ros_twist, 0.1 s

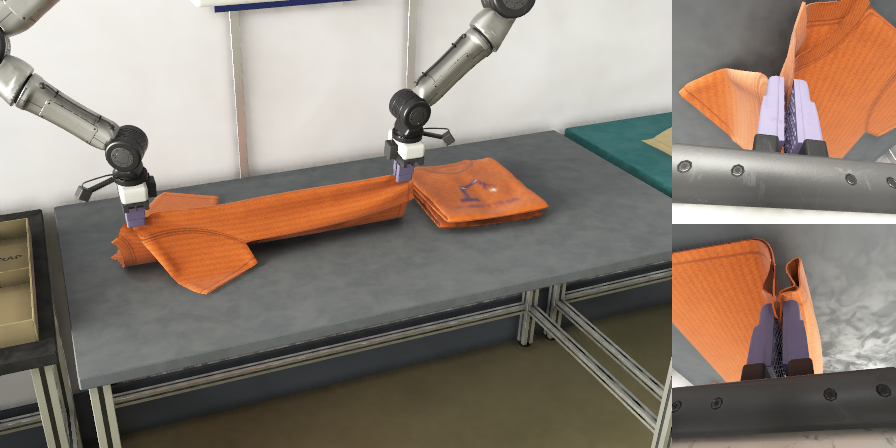R -48 -313 944, 14 0 -99, -99 -2 -14, 4. L -59 310 942, 15 0 -99, 99 2 15, 5. Base. Camera -1641 406 1718, 84 -29 -46, -33 -94 -1

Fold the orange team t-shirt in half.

right_twist: {linear: {x: 0.058, y: 0.005, z: 0.074}, angular: {x: -0.03, y: -0.11, z: 0.00}}
right_gripper: {position: 0.000}
left_twist: {linear: {x: 0.060, y: 0.006, z: 0.067}, angular: {x: 0.02, y: -0.07, z: 0.00}}
left_gripper: {position: 0.000}
cmd_vel: {linear: {x: 0.000, y: 0.000}, angular: {z: 0.00}}
